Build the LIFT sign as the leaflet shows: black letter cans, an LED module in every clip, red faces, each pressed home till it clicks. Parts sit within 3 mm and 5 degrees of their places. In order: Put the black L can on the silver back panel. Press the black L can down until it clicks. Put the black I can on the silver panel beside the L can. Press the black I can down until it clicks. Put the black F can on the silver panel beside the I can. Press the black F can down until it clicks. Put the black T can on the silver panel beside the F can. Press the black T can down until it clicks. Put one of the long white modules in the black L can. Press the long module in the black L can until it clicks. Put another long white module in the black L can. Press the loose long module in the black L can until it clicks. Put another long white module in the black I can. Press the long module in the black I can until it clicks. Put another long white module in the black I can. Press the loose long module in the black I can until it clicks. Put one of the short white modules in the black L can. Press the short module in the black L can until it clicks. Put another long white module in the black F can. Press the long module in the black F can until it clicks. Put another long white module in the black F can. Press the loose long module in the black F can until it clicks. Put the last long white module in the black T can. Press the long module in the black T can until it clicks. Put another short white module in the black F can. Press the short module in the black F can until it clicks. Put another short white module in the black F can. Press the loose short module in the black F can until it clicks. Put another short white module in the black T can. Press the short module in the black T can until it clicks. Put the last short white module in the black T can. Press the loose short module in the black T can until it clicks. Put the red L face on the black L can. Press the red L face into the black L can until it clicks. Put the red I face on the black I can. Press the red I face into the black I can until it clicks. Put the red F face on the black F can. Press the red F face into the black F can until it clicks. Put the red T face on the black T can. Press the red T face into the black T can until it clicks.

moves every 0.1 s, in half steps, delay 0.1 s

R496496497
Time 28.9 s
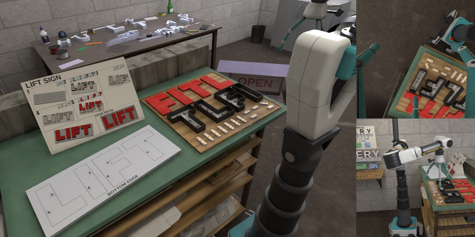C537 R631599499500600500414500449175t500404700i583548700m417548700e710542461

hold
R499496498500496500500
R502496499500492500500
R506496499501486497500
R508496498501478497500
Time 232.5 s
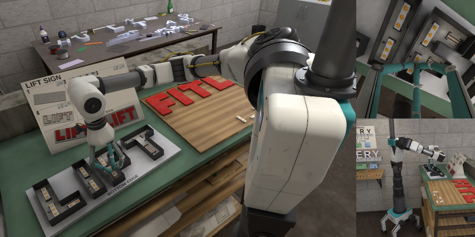C537 R435655389504600502575496566004t500489699i506506698m496505698e498590446

R501508497
hold
hold
R504500494
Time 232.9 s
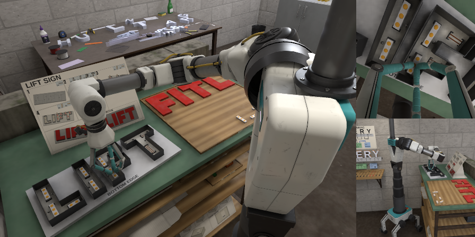C537 R435656389504600503575495566004t500489699i505506698m496506698e498590446

R505500493
R505500491
R501500493
R499498494500496500500
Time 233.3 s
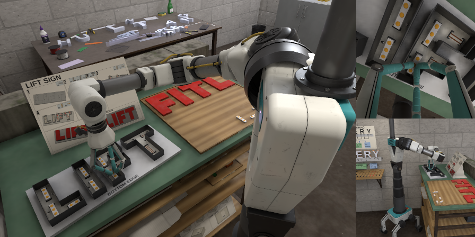C537 R435657389503600503575496566004t500489699i506505698m496505698e498590446

R497498495500494500500
R497498495498500501500
R498500496497508504500
R499500498497504504500
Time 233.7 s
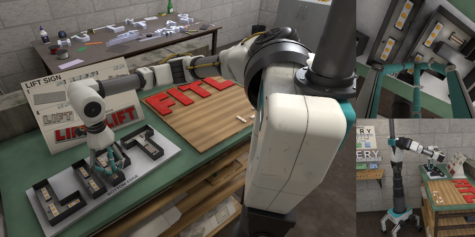C537 R434657389503600502575496566004t500490699i506506698m496506698e498590446

R502500499497496504500
R502500499497496504500
R502500499499502503500
hold
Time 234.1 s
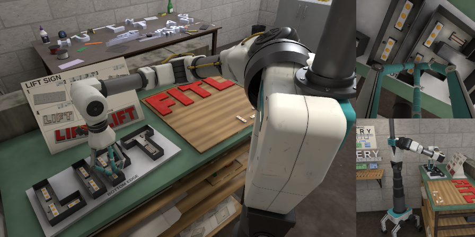C537 R435657389501600501575499566004t500490699i506506698m496506698e500591447

R502500499500502500500
hold
hold
hold
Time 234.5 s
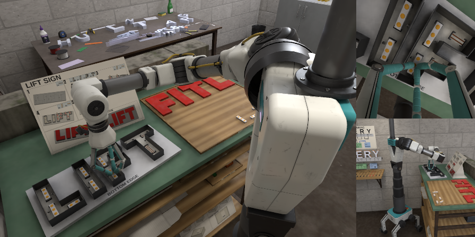C537 R435657389501600500575499566004t500490699i506506698m496506698e500591447

R501498497t500506497i496494497m504494497
R501496497t500502499i500497499m499497499
R501494497t500498500i505500501m494500501
R501492497t500496501i507501502m492501502
R501490497t500496501i507501502m492502502
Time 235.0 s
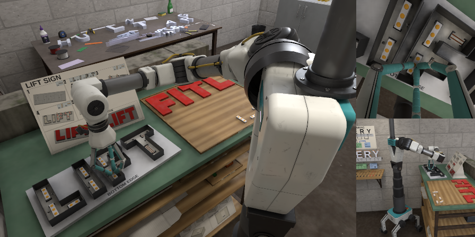C537 R435657389501600501575499566010t500488699i509506699m491506699e500591447

R501488497498500501500t500502501i500499501m499499501
R501488497t500505500i496498500m503498500
R500492496
Rt500506500i495498500m505498500
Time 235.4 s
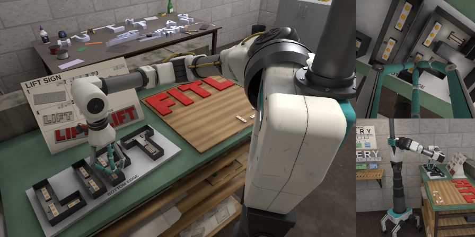C537 R434655389501600500575500566007t500491700i509505699m491505699e500590448

R498498496t500505500i496498500m504498500
R498500496t500505500i496497500m504498500
R499502498i496497500m504497500
R501506497t500505498i495497498m505497498
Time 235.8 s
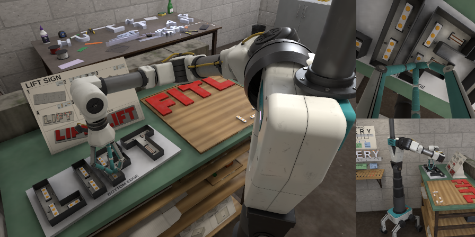C537 R434656389501600500575500566000t500495700i506504700m494504700e500590447

R503510496t500506498i493496497m506496497
R503514496t500507498m506496497
R501516497
R501520497t500509496i489493495m511493495
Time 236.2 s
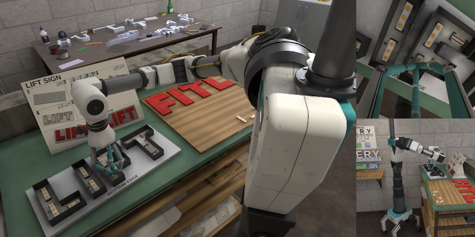C537 R434657388500600500575500566000t500496700i505504700m495504700e500591447

R504524498t500510496i487491495m512492495
R504524498
R504522498i488491495
hold
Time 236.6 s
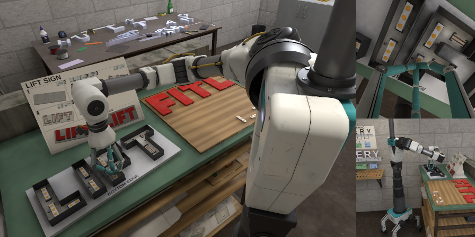C537 R434657388500600500576500566000t500497699i505504699m495504699e500591447

hold
R504514498
R504504498
R504482498t500504498i494495497m506495497
R506460499t500494499i503500499m497501499
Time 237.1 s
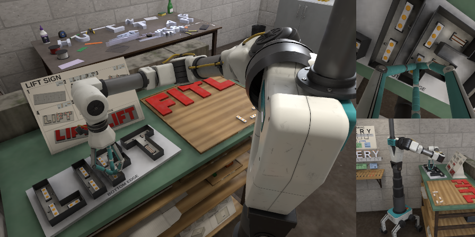C537 R434657388501600500575500566000t500496699i505504699m495504699e500591447

R515446504t500487500i510504500m491504500
R530448512t500488501i510505501m490505501
R553466527m493504501
R574482542500502500500
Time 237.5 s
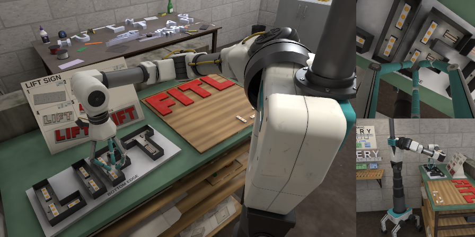C537 R438649391500600500576500566020t500483700i514508699m486508699e502587451

R595492554
R608496561
R613496563502502499500
R616498564
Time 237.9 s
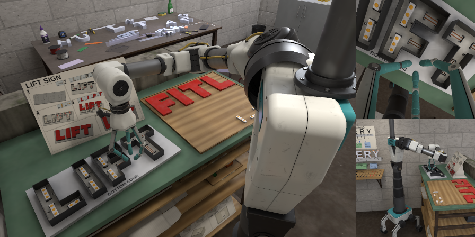C537 R455648401500600500576500565021t500483700i515508700m485508699e520584461

R615498562502504499500
R616498564
R615498562499504498500
R616498564
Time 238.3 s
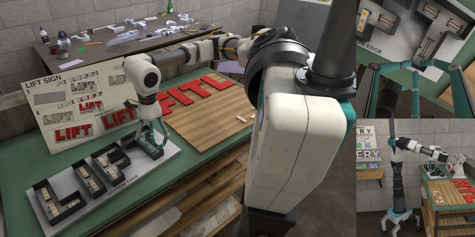C537 R475648413500600501577500563021t500483700i515508700m485508699e542575469

R615498562499502498500
R614498565
R613498563500502500500
R614496565500504500500
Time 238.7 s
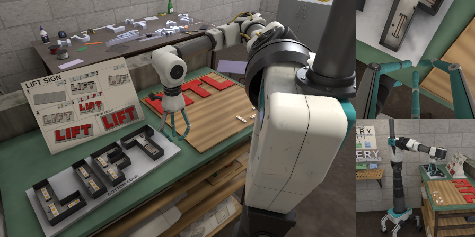C537 R494648424500600500578500563021t500483700i515508700m485509699e567558472

R615496562
R615496562
R615498562499502498500e606372444
R614498565
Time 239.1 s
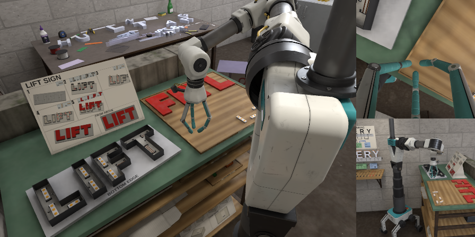C537 R514648436500600500579500561021t500483700i515508700m485509699e587535465

R614498565500504500500
R614498565
R616498564500504500500
R614498565
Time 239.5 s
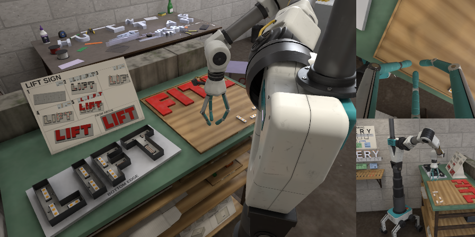C537 R534648448500600500580500560021t500483700i515508700m485509699e600517453

R614498565e556448433
R614498565500502500500e553464436
R610504562e552482446
R604512558502504499500e542496459
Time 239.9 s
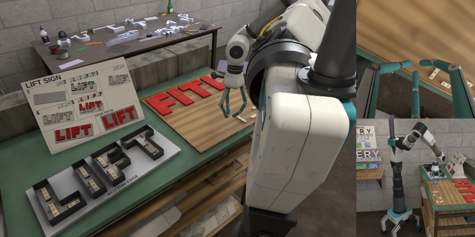C537 R553648459500600500581500559021t500483700i515508700m485509699e610508442

R583526546
R561536535
R536536520
R518528509
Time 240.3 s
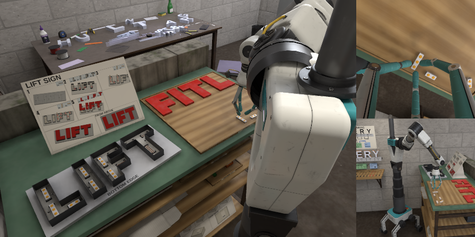C537 R566654467500600500582500558021t500483700i515508700m485509699e614510439

R504516500
hold
hold
hold
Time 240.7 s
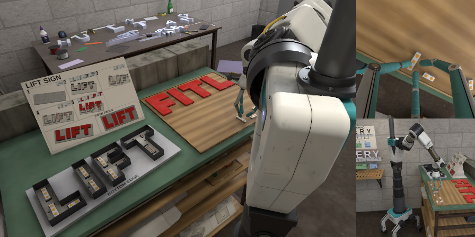C537 R567656467500600500582499558021t500483700i515508700m485509699e613511440

hold
hold
R496498497
R495498498
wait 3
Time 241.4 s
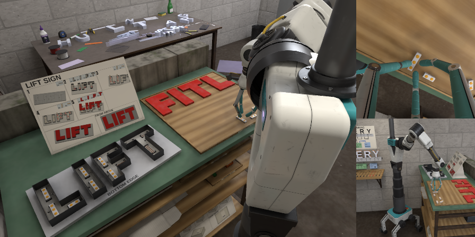C537 R566656467501600500582499558021t500483700i515508700m485509699e613511441

R499502498
R499508498
R497514499
R496516497
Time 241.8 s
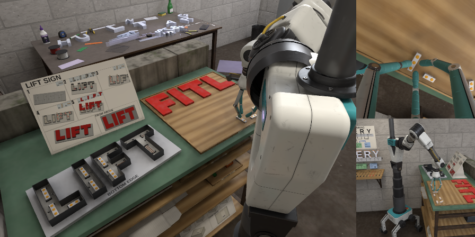C537 R566658467501600500582499558021t500483700i515508700m485509699e612512441

R496516497
R498514496
R499510498
R499506498
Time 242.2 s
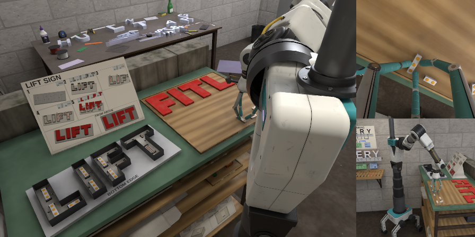C537 R566660467500600500582499558021t500483700i515508700m485509699e611514443

hold
hold
hold
R498498496t500506500i495498500m504498500
hold
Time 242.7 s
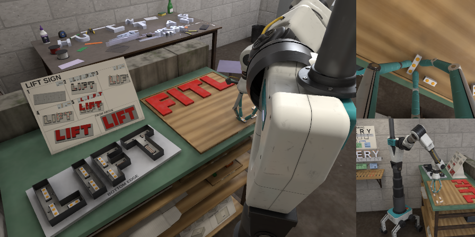C537 R566661467501600500582499558020t500484700i514508700m486508699e611514444

Rt500501500i495497500m504498500
Ri496497499m504497500
Rt500505498i496496498m504497498
Rt500511497i491494496m508495497
hold
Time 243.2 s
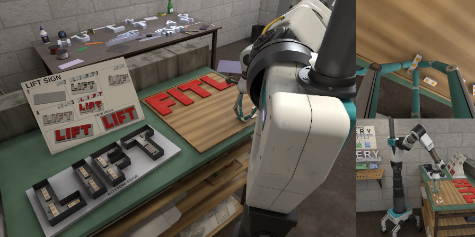C537 R566661467501600500582499558011t500486700i509506699m491507699e611514444

R499494498
R499490498t500506498i495495497m505495497
R499480498t500508497i494494497m505494497
R498474496
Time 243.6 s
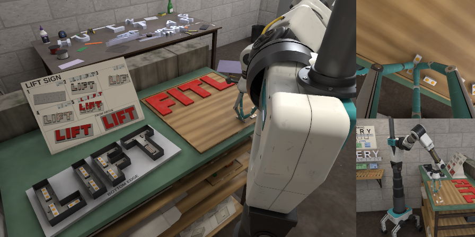C537 R566660467501600500582499558005t500489699i505506697m495506697e611513443

R498470496
R498476496
R499484498
hold
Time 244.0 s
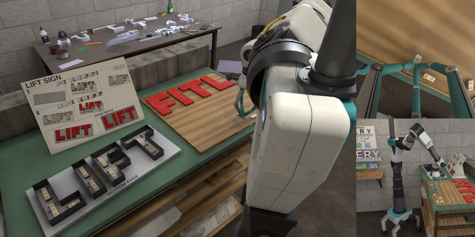C537 R566656467501600501582499558004t500489699i505506698m495506697e613511440

hold
hold
R497494499
R496490497
R494482496
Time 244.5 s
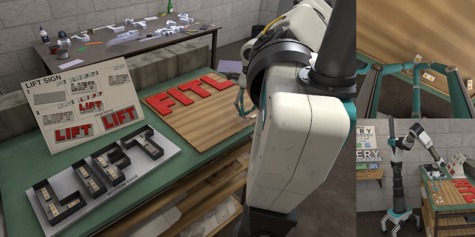C537 R566655467501600500582499558004t500489699i505506698m495505697e613510440

R489474492
R479468488
R467466483e502496495
R451468477e494500505
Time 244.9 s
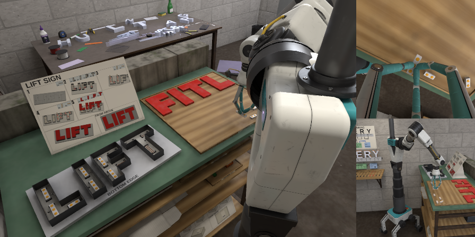C537 R563650466501600501582499558004t500489699i505506698m494505697e613508438

R439474472498498501500e484504517
R425482465e471508532
R414490460500496500500e464516544
R402494454
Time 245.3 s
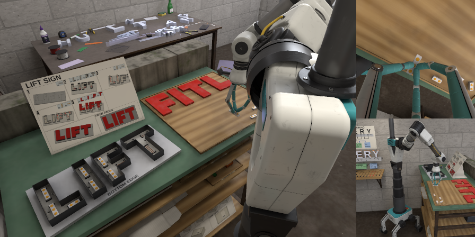C537 R551647460500600500581500559004t500489699i505506698m494506697e609508442

R391496451500496500500
R384498445
R379498443500496500500
R375498441
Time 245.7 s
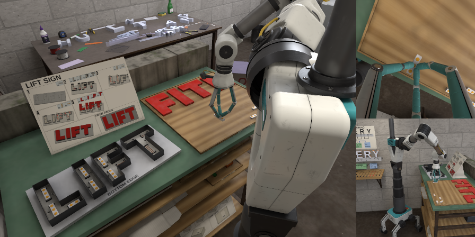C537 R532647452501600500580500560004t500489699i505506698m495506697e599516453

R374498441500496500500
R374498441
R376498442500496500500
R376498442501496502500
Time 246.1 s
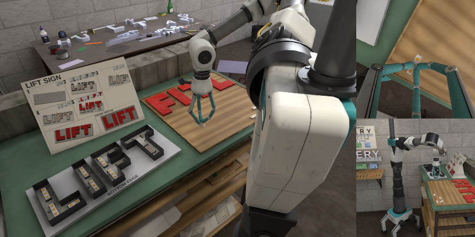C537 R511647442501600500579499562005t500489699i505506698m495506697e586534466

R376498442501496502500
R379498443501496502500
R384498445
R394498447500496500500
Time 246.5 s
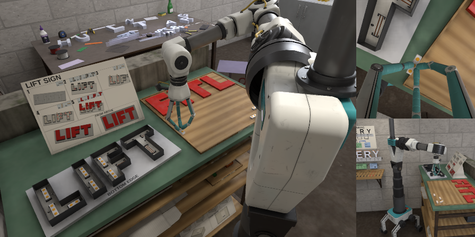C537 R490647433500600500577500564005t500489699i505506698m495506697e567558472

R405496451e399588498
R415496457
R424498463503498501500
R435500467
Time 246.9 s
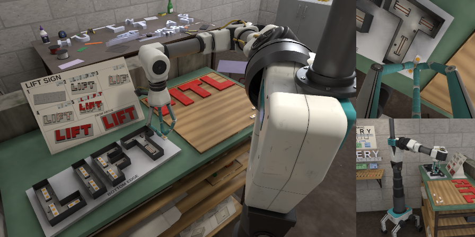C537 R474647425501600500576500565005t500489699i505506698m495506697e549572471

R446502471501498502500
R458504478501498502500
R470510484
R483512488
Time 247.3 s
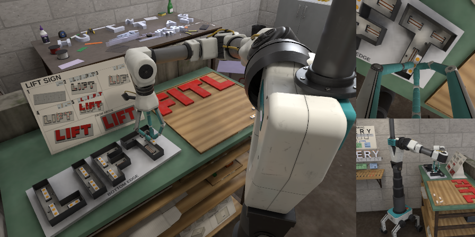C537 R465648422500600500575500566005t500489699i505506698m495506697e540578468

R492510493
R498506496
hold
hold
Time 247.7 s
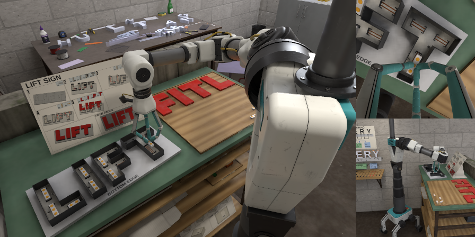C537 R464650421500600500575500566005t500489699i505506698m495506697e539579468

hold
hold
hold
R503496496
R505496496
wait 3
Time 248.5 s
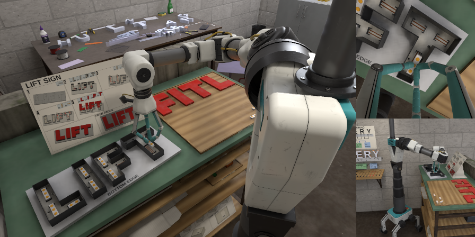C537 R465649421500600500575500566005t500489699i505506698m495506697e539579468

R502508499501500497500
R500516500
R500526500503498496500
R499528498505498496500
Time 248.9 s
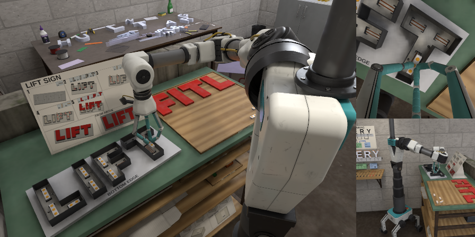C537 R465652421501600501575498566005t500489699i505506698m495506697e539580468

R500524496
R500518496503500496500
R501510497
R501506497
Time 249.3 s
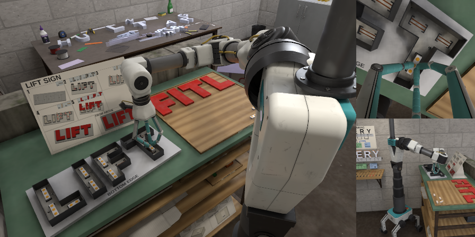C537 R465656421504600503575496566005t500489699i505506698m495506697e537582467

R501502497
R503502496
R504500494
R507500492
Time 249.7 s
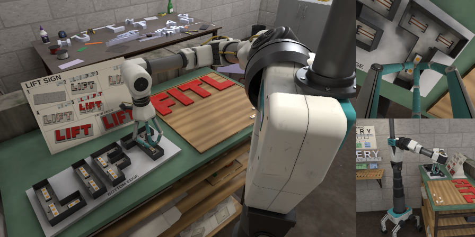C537 R465657421504600503575496566005t500489699i505506697m494506698e537582466

R505498491
R501498493
R499498494500496500500
R496498493500494500500
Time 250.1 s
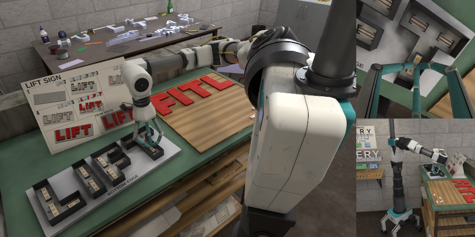C537 R465657421504600503575496566004t500489699i505506698m495506697e537583466

R497500495499500503500
R498500496497508504500
R501500497495504504500
R501498497497496504500
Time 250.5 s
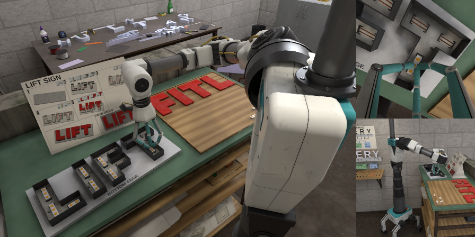C537 R464657420502600502576497565005t500490698i505506698m495506697e538582467

R501498497497496504500
R501500497499502503500
hold
R502500499500502500500
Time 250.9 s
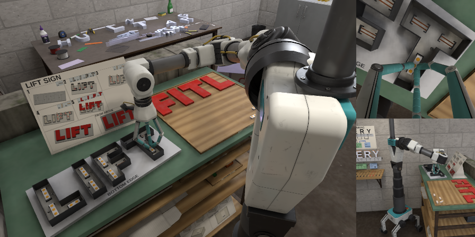C537 R464657420501600501575499566005t500490698i505507698m495507697e539582467

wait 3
R502498499t500506498i496494498m503495498
R502496499t500502500i501497500m499497500
R501494497t500497501i506500502m494500502
R501492497t500496501i508501502m493501502
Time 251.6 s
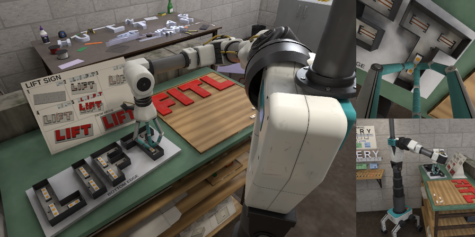C537 R465657421501600500575499566006t500489699i506506698m493506698e539582467

R503490496t500496501i508501502m493501502
R503488496498500501500t500502501i499498501m500499501
R503488496t500504500i496497500m504498500
R500490496t500506500i494497500m505497500
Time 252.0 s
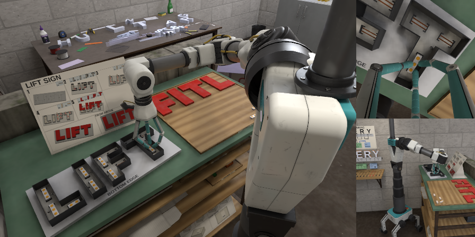C537 R465656420501600500575500566009t500489700i510505700m490506700e539581467

Rt500506500i494497500m505497500
R497498495t500505500i495497500m505497500
R498502496t500505500i496498500m505497500
R501504497t500505498i494496497m505497498
